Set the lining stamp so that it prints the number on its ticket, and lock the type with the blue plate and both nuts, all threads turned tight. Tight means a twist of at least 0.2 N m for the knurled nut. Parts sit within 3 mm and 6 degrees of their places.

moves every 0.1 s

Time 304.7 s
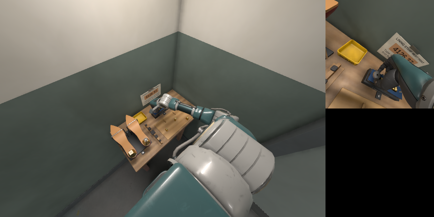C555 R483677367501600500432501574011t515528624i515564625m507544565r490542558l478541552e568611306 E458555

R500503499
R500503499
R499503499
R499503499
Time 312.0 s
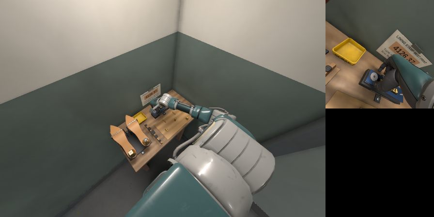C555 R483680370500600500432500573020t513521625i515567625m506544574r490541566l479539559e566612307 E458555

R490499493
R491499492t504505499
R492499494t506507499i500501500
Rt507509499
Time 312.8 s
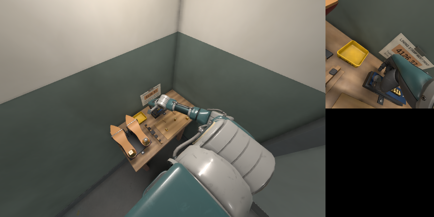C555 R480680368500600500432500573023t518518625i515569625m506544574r490541566l479539559e564613306 E458555

Rt504516498
Rt501516497
Rt498515497
Rt496514497
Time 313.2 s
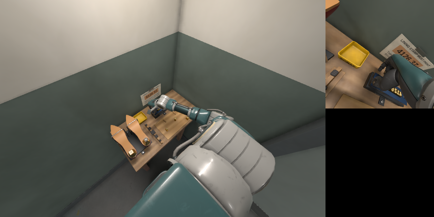C555 R479680367500600500432500573016t523525624i515569625m506544574r490541566l479539559e564614306 E458555

R498498501t494512497
R493498500t492510497
R498498492t491508498
R512499478t491505499
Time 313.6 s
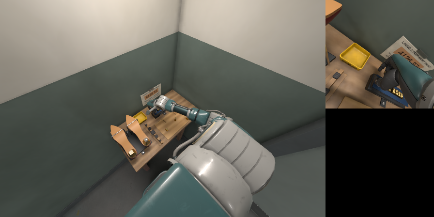C555 R479680365500600500432500573006t517535622i515569625m506544574r490541566l479539559e564615305 E458555

R521499476t493500500
R519499490t495495501
R511499505t501491502
R509500511t503491502
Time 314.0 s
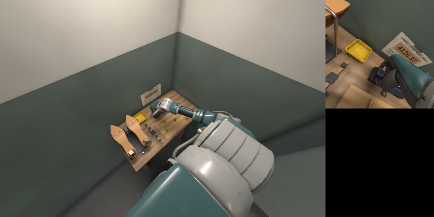C555 R484680362499600500432499573015t512529624i516574626m506544574r490541566l479539559e571612303 E458555

R511500510i499495500
R513500508t502497500i499493499
R507500510i500491499
R493500516i500490499
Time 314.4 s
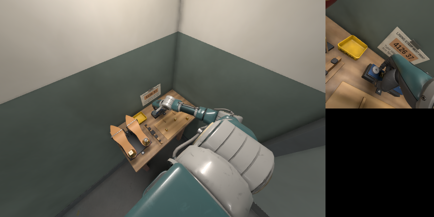C555 R487680367500600500432500573016t515525624i515568625m506544574r490541566l479539559e571610304 E458555

R482499514i500495499
R482499505i500501500
R488499495i500503500
R490499492
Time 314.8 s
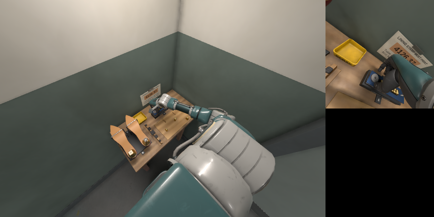C555 R481680369500600500432500573022t511519624i515568625m506544574r490541566l479539559e565612307 E458555

R488500492t505506500
R486499494t506508500
R492499487t508511499
R507499475t508514499
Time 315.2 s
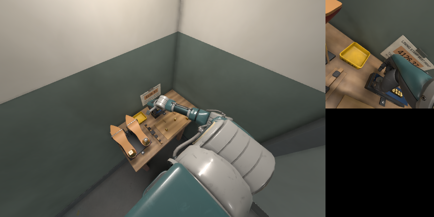C555 R478680365500600500432500573018t516523625i515569625m506544574r490541566l479539559e564614306 E458555

R519499476t504512498
R519499491t499501500
R512499505t497497500
R509500511t497495501
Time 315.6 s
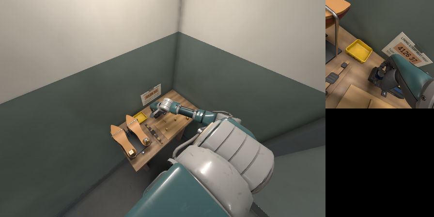C555 R484680362499600500432499573017t516527624i516573626m506544574r490541566l479539559e571612303 E458555

R511500511
R513500509
R507500510500501499500i499493500
R493500515i500492500
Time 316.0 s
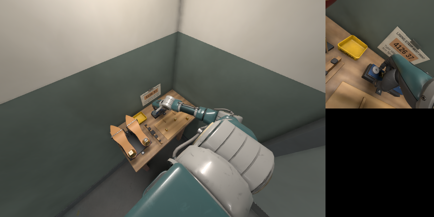C555 R487680367500600500432500574018t515524625i515570626m506544574r490541566l479539559e571610304 E458555

R482499514
R482499505i500500499
R488499496i500502500
R490499492t502504499i500502500
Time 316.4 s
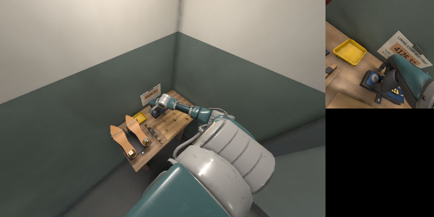C555 R481680369501600500432500574022t510519625i515569625m506544574r490541566l479539559e565612307 E458555

R489499492t505506499
R486499493t507508499
R492499487t508511499
R507499475t508514499
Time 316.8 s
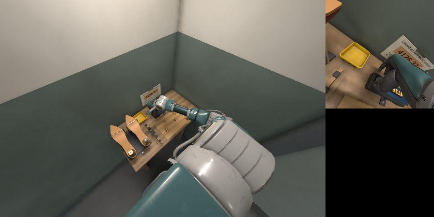C555 R478680365500600500432500574018t516523624i515569625m506544574r490541566l479539559e564615305 E458555

R519499477t504512499
R519499491t499501500
R512499505t497496501
R509500510
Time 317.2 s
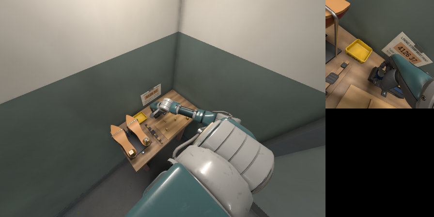C555 R484680362499600500432500573017t516526624i516573626m506544574r490541566l479539559e571612303 E458555

R511500511t498497500
R513500508i499494499
R507500510i499492499
R493500515i500491498
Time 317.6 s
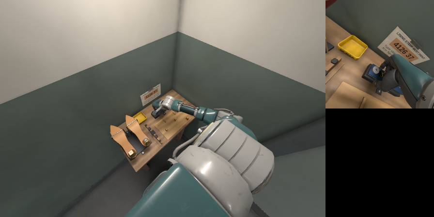C555 R487680367500600500432500574017t515524624i515569625m506544574r490541566l479539559e571610304 E458555

R482499515i500494499
R482499505i500501500
R488499496
R490499492
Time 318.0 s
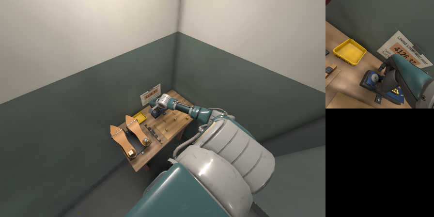C555 R481680369501600500432500574022t510519624i515569625m506544574r490541566l479539559e565612307 E458555

R488500492t505506500
R486499493t507508500
R492499487t508511499
R508499475t508514499e519496490
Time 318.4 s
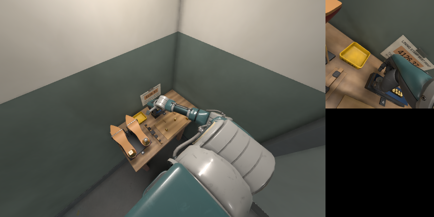C555 R478680365500600500432500574018t516523625i515569625m506544574r490541566l479539559e564614306 E458555

R519499476t504512498
R518499491t499501500
R511499506t497496500
R509500511t497495501
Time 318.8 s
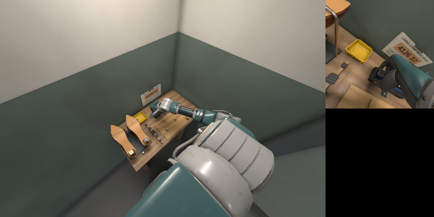C555 R484680362499600500432500573017t516526624i516572626m506544574r490541566l479539559e571612304 E458555

R510500509
R508500504
Ri500493499
Ri500491499
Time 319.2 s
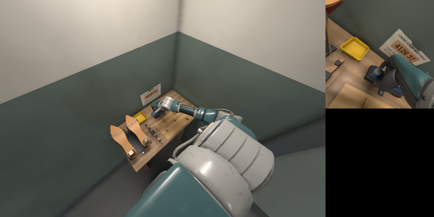C555 R486680364500600500432499574020t515524625i515575626m506544574r490541566l479539559e571610304 E458555

Ri500490499
Ri501489499
R503501499i501488499
R507501501i502487498
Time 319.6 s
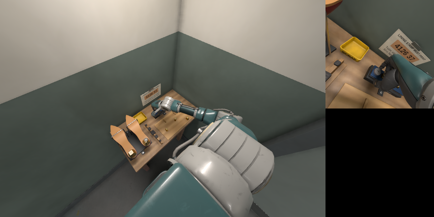C555 R486680364500600501432499574019t515524625i514573626m506544574r490541566l479539559e572610304 E458555

R504501507i502487498
R492501515i502487498
R483500514i501491498
R483499505i500500499
